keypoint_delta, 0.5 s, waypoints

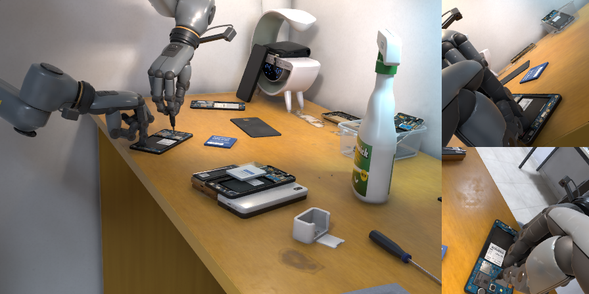R -88 313 1151, 0 100 1, -53 1 -85, 0, tips 17 38 123, 24 53 124, 6 56 124, -14 43 56. L -142 361 1089, 43 88 22, -77 48 -41, 0, tips 23 -44 81, 23 -40 120, 6 -44 75, -13 -40 67. Base. Camera 377, 1 32 95, 100 -4 0

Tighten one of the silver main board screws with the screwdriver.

R498504503508501488492501508t501522490i500492496m500483490r500500500 L501507501497500501497500501t500500499i500503498m500500501r500500500 B500500500
